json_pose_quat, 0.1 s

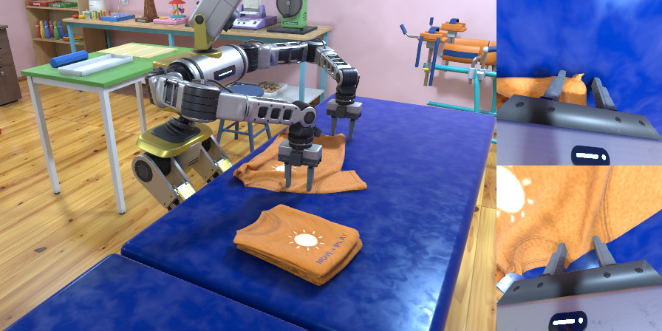R 446 -138 14, 0 0 -100, 99 15 0, 50. L 414 278 15, 0 0 -100, 100 6 0, 50. Base. Camera 924 -1173 615, -48 77 -43, 85 52 -1
{"right": {"position": [0.446, -0.138, 0.014], "rotation": [0.002, 0.652, 0.758, -0.002], "gripper": 0.050}, "left": {"position": [0.414, 0.278, 0.015], "rotation": [0.001, -0.684, -0.729, 0.002], "gripper": 0.050}, "base": [0.000, 0.000, 0.000]}

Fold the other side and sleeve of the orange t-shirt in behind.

{"right": {"position": [0.446, -0.139, 0.013], "rotation": [0.001, 0.652, 0.758, -0.002], "gripper": 0.047}, "left": {"gripper": 0.047}}
